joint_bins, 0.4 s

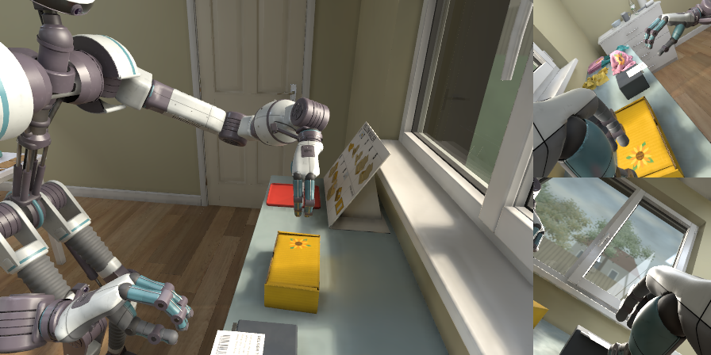R joints 2 67 -13 125 -80 -36 131, 609 -343 912, 86 16 -48, 47 9 88, 35, tips 21 31 153, 30 86 154, 6 85 155. L joints 82 35 -49 94 83 -74 -31, 752 56 957, 1 -7 -100, -23 97 -7, 36, tips 22 -27 153, 29 -81 155, 6 -84 155. Torso joints 450. Base. Camera 858 -682 1346, -24 89 -39, 96 27 1

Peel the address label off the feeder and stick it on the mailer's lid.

128 128 128 128 128 128 128 74 128 128 128 128 128 128 128 128 128 128 128 128 128 128 128 128 42 128 123 128 128 134 128 128 134 128 128 128 128 128
